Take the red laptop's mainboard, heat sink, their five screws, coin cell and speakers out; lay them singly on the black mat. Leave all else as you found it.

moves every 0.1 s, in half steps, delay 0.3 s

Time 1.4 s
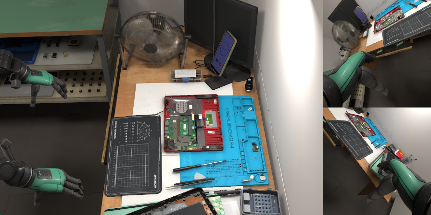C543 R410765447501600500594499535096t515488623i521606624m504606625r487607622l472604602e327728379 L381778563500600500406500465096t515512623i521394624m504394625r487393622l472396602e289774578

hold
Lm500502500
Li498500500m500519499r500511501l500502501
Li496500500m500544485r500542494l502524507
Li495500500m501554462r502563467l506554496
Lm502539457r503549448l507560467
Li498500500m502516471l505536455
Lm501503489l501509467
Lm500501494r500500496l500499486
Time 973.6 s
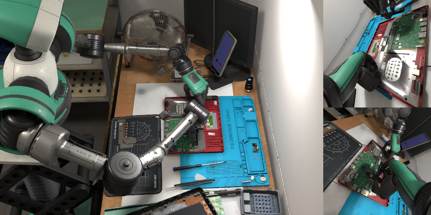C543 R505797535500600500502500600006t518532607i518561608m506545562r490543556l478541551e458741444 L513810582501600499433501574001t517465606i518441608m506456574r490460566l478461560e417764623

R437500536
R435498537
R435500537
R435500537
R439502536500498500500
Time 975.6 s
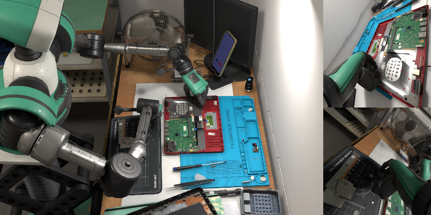C543 R469809554500600500500500600006t518532607i518561608m506545562r490543556l478541551e456748449 L513811582501600499433501574000t518463605i519442606m506456573r490460565l478461559e417764623

R500502500 Lt500503502l500500501
R500506500 Lt499503502i498495504
R500510500 L500510500t499504502
R500510500 Li498494504
R502506500 L498510500
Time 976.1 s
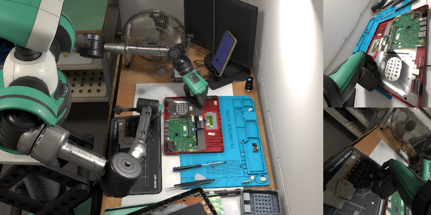C543 R469809555500600500500500600006t518532607i518561608m506545562r490543556l478541551e456748449 L513811582501600500433501574000t518463606i519443606m507456574r490460566l479461560e417764623

R502504500
R502504500 Li498494503
R500506500 L500510500
R500506500 Lt500503502i498494504
R502506502 L500508500
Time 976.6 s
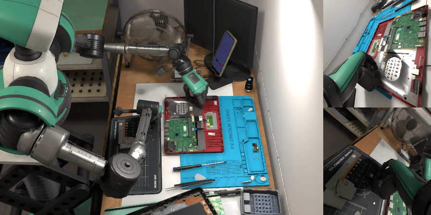C543 R469811555500600500500500600006t518532607i518561608m506545562r490543556l478541551e456749449 L513811582501600499433501574001t517465606i518442607m507456574r490460566l479461560e417764623

R502500500
Lt501502501
Lt501501501
hold
hold
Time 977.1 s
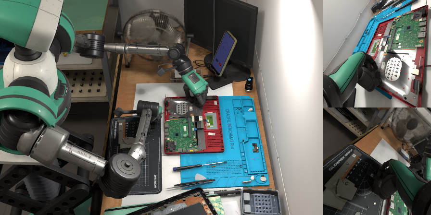C543 R469811555500600500500500600006t518532606i518561608m506545562r490543556l478541551e456749449 L513810582501600500433501574002t517466607i518441608m507456575r490460566l479461560e417764623

Li499495503
Rt500504498i501496498 Lt501500500
Rt500501500i500499500
Rt500499500i500501500
Rt500498500i500502500
Rt500497501i500503500
Rt500497500i499504500m500499502r500499502l500499502 Lt500499500
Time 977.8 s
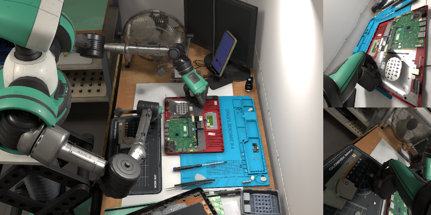C543 R469811555500600500500500600006t518532607i518561609m506545562r490543556l478541551e456749449 L513810582501600500433501574002t518466607i518441608m507456575r490460566l479461560e417764623

Rm500498507r500497503l500499503
Ri500502499m500498507r500497505 Lt499499500
Rm500499507r500499506l501499505
Rm500500505
Rr500501503l500499504
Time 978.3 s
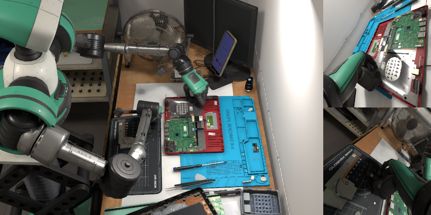C543 R469811555500600500500500600011t518528607i517565609m506543567r490541559l478540553e456749449 L513810582501600499433501574001t518465607i518441608m507456575r490460566l479461560e417764623

Rm500501502r500500502l500500502
Rr500500502l500500502
hold
R500496502
R500492502 Li498496503
R502482500
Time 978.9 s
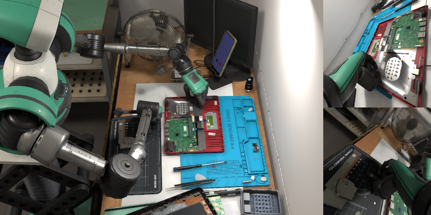C543 R469811555500600500500500600012t518528606i518566608m506544574r490541566l478539560e456749449 L513810582501600499433501574001t517465607i518441608m507456575r490460566l479461560e417764623

R504472498
R508462497
R517462492
R536470482
R556484474498502500500
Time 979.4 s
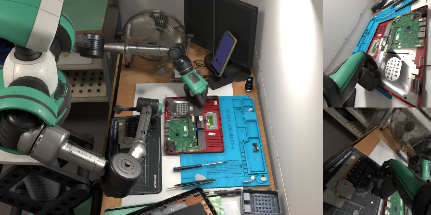C543 R470806554500600501500499600012t518528606i518566608m506544574r490541566l478539560e457747449 L513810582501600499433501574001t517465607i518441608m507456575r490460566l479461560e417764623

R573498467
R581506462500504502500
R582510460 Li499497503
R573514465500504500500
R554518475
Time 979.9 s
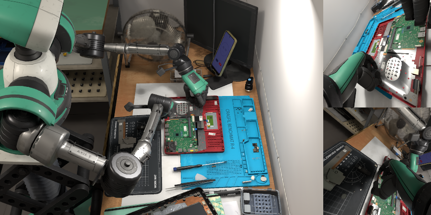C543 R482802549500600500501500600012t518528606i518566608m506544574r490541566l478539560e457744446 L513810582501600499433501574001t517465607i518441608m507456575r490460566l479461560e417764623

R535520484e502500504
R517516492 Li499497502
R506512499
hold
Lt501501500
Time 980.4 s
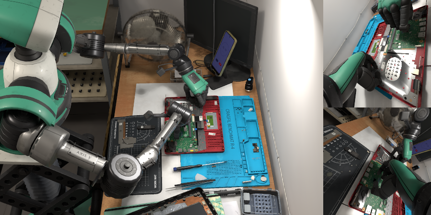C543 R496806541500600500504500600012t518528606i518566608m506544574r490541566l478539560e457744446 L513810582501600499433501574001t517465607i518441608m507456575r490460566l479461560e417764623

hold
hold
hold
R502502500t499498500i499502500
R504504500 Li499497503
R506508499
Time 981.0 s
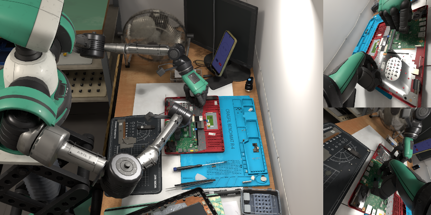C543 R496807542500600500504500600012t518528606i518566608m506544574r490541566l478539560e457745446 L513811582501600499433501574001t518465606i518441608m507456575r490460566l479461560e417764623

R506510499
R504510500
R502508500
R500506500
R500506500
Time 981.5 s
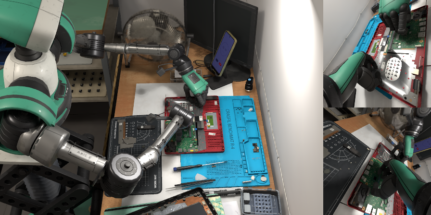C543 R497808541500600500504500600015t517526606i517568608m506544574r490541566l478539560e457745447 L513810582501600499433501574001t518465606i518441608m507456575r490460566l479461560e417764623

R500506502
hold
R500500500 Li499498503
hold
R502500500
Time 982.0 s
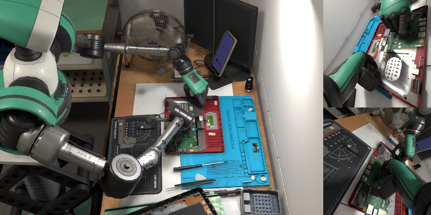C543 R497810541500600500504500600014t517526606i517568607m506544574r490541566l478539560e457746447 L513810582501600499433501574001t518465607i518441608m507456575r490460566l479461560e417764623

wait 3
Li499497502
hold
R500504500
R500506500
R500506500
R500508500i500501501
hold
Lt499500500
hold
hold
R500506500t500505500i500496501
hold
Ri500496501
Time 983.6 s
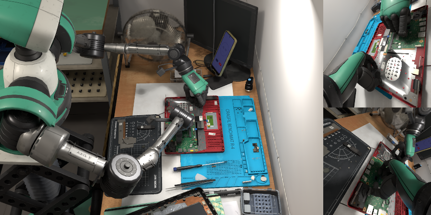C543 R497810541500600500504500600014t517526606i517568607m506544574r490541566l478539560e457746447 L513810582501600499433501574001t517465607i518441608m507456575r490460566l479461560e417764623

Rt500499500i500496501
Ri500500501
Rt501504498i501495498m500500499r500500499l500500499
R500506498t501511496i502492496m500500497r500500497l501500497 Li499498502
Rt501514494i502488494
Rm500500497r500500497l501501497
Rt501515494i502486494m500500497r500500497
